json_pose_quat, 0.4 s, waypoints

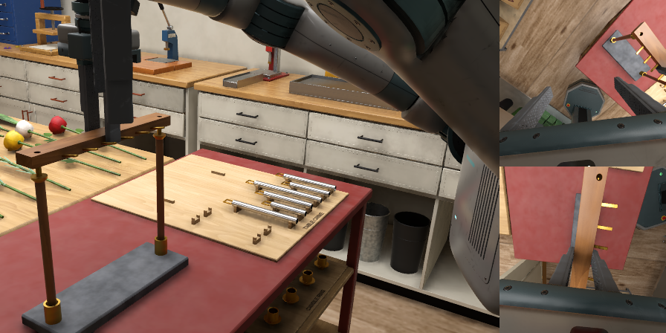R 720 -31 297, 0 1 -100, -89 45 0, 34. L 620 207 418, 0 -1 -100, 42 -91 0, 128. Base. Camera 431 755 550, 6 -94 -35, -100 -8 5
{"right": {"position": [0.720, -0.031, 0.297], "rotation": [0.003, -0.523, 0.852, 0.001], "gripper": 0.034}, "left": {"position": [0.620, 0.207, 0.418], "rotation": [0.003, 0.976, 0.216, -0.001], "gripper": 0.128}, "base": [0.000, 0.000, 0.000]}

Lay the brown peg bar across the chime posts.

{"right": {"position": [0.719, -0.031, 0.285], "gripper": 0.000}, "left": {"rotation": [0.002, 0.976, 0.216, -0.001]}}
